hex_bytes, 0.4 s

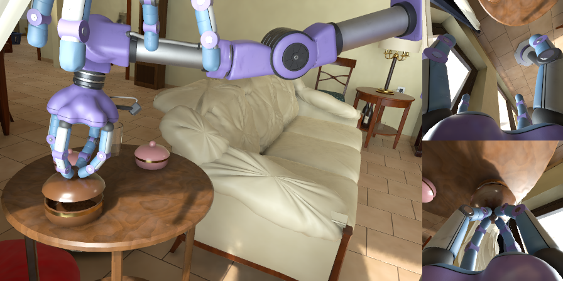R -256 338 647, -14 99 -9, -21 -12 -97, 18, tips 0 -17 178, 19 1 178, 0 21 179, -19 0 178. L -103 46 416, 0 100 0, 16 0 99, 195, tips 0 110 179, 110 0 179, 0 -110 179, -110 0 179. Camera 452, 4 35 93, 99 -11 0

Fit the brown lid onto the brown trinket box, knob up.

80D7E6891800800800FB8800800800800800800800800800800800800800800800800800800000800800800800800800800800800800800800
